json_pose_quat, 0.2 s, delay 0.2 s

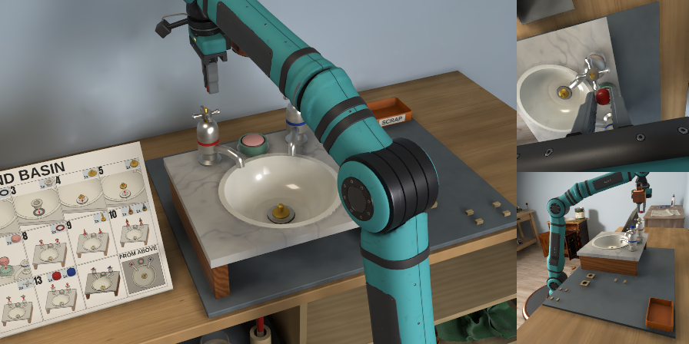R 684 222 306, 1 -1 -100, 99 11 0, 20. Camera -496 402 924, 79 -18 -58, -25 -97 -3
{"arm": {"position": [0.684, 0.222, 0.306], "rotation": [0.005, 0.668, 0.744, -0.002], "gripper": 0.020}}

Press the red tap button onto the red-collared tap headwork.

{"arm": {"position": [0.668, 0.242, 0.280], "rotation": [0.003, 0.667, 0.745, 0.000], "gripper": 0.008}}
